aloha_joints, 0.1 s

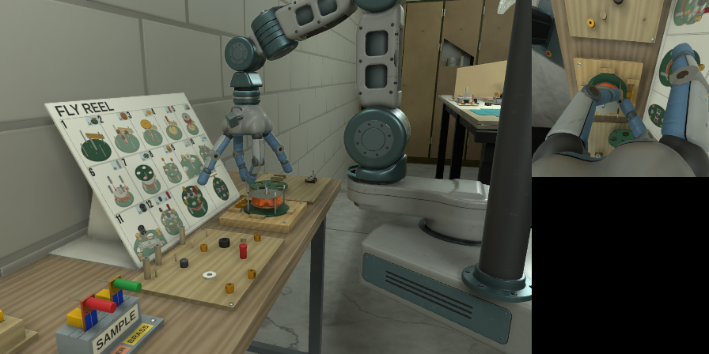R joints -25 -2 -5 125 0 61 37, 461 196 100, 0 0 -100, 99 -17 0, 6, tips 0 -13 158, 108 0 150, 0 12 158, -107 0 150. Torso joints 583. Base. Camera -233 713 317, 75 -62 -25, -64 -77 -1
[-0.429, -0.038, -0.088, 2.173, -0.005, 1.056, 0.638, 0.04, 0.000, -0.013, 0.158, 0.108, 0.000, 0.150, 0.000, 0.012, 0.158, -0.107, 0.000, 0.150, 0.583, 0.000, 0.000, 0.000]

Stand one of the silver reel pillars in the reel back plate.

[-0.429, -0.038, -0.065, 2.202, -0.004, 1.004, 0.638, 0.00, 0.000, -0.009, 0.156, 0.108, 0.000, 0.150, 0.000, 0.005, 0.155, -0.108, 0.000, 0.150, 0.583, 0.000, 0.000, 0.000]
